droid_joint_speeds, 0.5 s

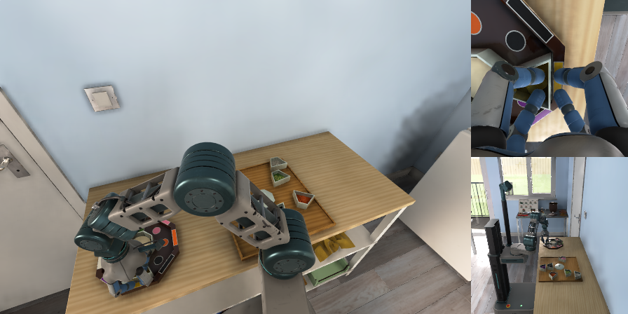R joints 20 -91 30 100 1 50 -64, 352 324 46, 1 0 -100, -69 72 -1, 26, tips 0 -22 157, 22 0 157, 0 22 157, -22 0 157. Torso joints 542. Base. Camera 20 135 723, 71 -26 -65, -34 -94 0

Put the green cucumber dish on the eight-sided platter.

[0.19, -0.01, -0.30, 0.17, -0.01, 0.13, 0.59, 0.85, 0.000, 0.000, 0.000, -0.002, 0.000, 0.001, 0.000, -0.002, 0.002, 0.002, 0.000, 0.002, 0.000, 0.000, 0.000, 0.000]
